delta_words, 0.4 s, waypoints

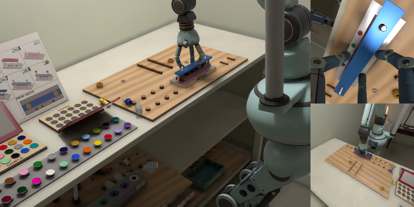R 139 708 1559, 14 99 -8, -75 16 65, 56, tips 0 -35 146, 33 18 147, -31 18 147. Base. Camera 779, -1 50 87, 100 1 0

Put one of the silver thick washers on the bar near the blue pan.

R up 3 close 3t500500500i498499500m501499500
